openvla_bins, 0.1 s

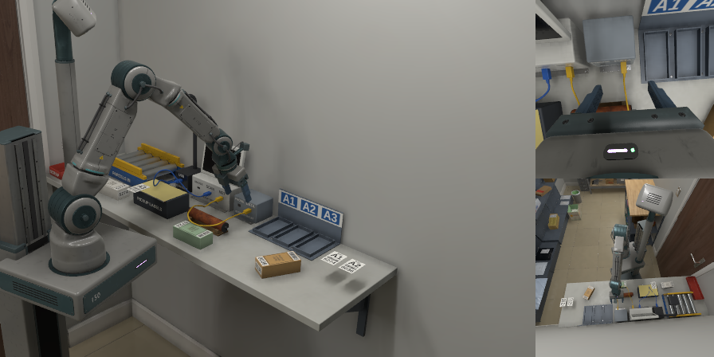R -100 53 1940, 23 75 62, 75 27 -60, 82. Base. Camera 913, 5 -92 -38

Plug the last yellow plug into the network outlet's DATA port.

119 122 114 126 129 127 255 128 128 128
